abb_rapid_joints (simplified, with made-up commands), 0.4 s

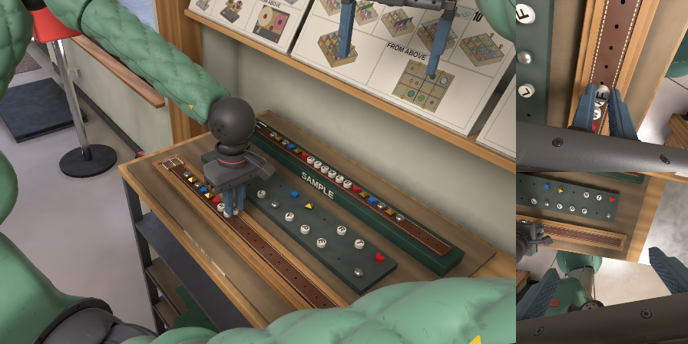R joints 4 133 29 106 142 -101 32, 509 -389 460, 0 0 -100, 0 -100 0, 110. L joints 128 13 -110 120 -60 65 -21, 515 -133 75, 0 0 -100, -92 40 0, 17. Torso joints 490. Camera -80 -501 683, 71 37 -59, 47 -88 1
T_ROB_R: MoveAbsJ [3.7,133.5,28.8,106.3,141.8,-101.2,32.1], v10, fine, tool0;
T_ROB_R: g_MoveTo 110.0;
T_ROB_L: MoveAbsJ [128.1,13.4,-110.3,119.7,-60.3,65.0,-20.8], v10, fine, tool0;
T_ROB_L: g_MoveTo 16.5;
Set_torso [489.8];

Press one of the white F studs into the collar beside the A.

T_ROB_L: MoveAbsJ [127.1,12.9,-111.3,120.2,-62.0,63.7,-19.9], v50, fine, tool0;
T_ROB_L: g_MoveTo 0.0;
